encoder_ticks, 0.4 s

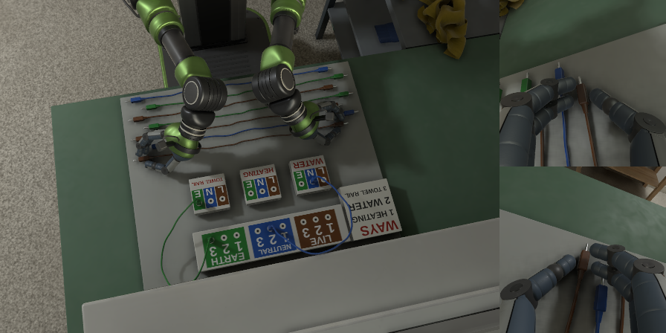R joints -17 8 93 140 72 -23, 561 -262 31, 1 -81 -59, -91 -24 33, 16, tips 0 -16 145, 12 16 147, -12 16 147. L joints -22 10 89 137 75 -17, 561 220 31, -1 81 -58, 92 -22 -33, 16, tips 0 16 145, 12 -16 146, -12 -17 147. Torso joints 547. Base. Camera 899 -114 992, -27 9 -96, 20 98 4
1860,2135,3101,3638,2866,1792,16,0,-16,145,12,16,147,-12,16,147,1800,2166,3060,3605,2905,1853,16,0,16,145,12,-16,146,-12,-17,147,547,0,0,2048

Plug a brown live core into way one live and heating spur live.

1859,2136,3095,3639,2864,1795,9,0,-13,146,12,12,147,-12,12,147,1801,2166,3055,3607,2902,1855,10,0,13,146,12,-12,146,-12,-12,147,547,0,0,2048
